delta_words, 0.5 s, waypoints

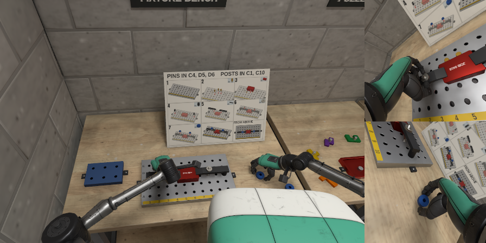R 381 871 540, -1 100 0, -73 0 68, 41, tips 15 19 124, 24 74 126, 6 75 125, -10 40 66, -21 39 60. L -36 826 505, -3 100 1, 28 2 -96, 11, tips 17 -29 107, 18 -64 108, 7 -45 64, -10 -42 57, -22 -41 52. Base. Camera 888, 3 71 70, 100 -4 0

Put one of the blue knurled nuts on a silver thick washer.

R up 1 away 1 close 12t500501500i500490500m500491500r500501500l500500500 L left 9 up 29 away 10 open 9t499508500i499492500m500501504r500501502l500501502 B500500500
